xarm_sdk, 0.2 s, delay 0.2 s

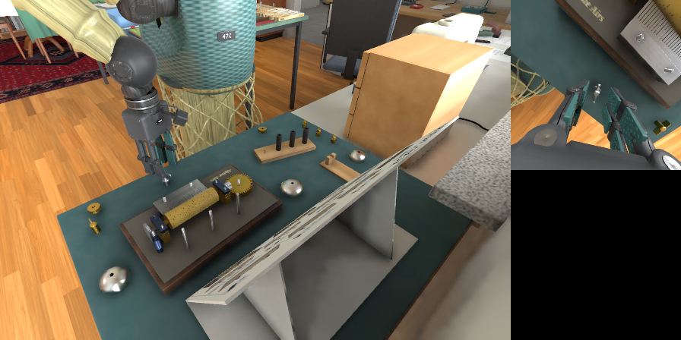R 528 -323 66, 0 -1 -100, 63 -78 0, 34. Base. Camera 1069 -358 470, -67 35 -65, 47 88 -1
arm.set_servo_cartesian([527.6, -323.0, 66.0, 179.7, 0.4, 39.0])
arm.set_gripper_position(259)
base.move(0.0, 0.0, 0.0)

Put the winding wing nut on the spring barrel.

arm.set_servo_cartesian([530.0, -322.9, 45.7, 180.2, 0.1, 39.9])
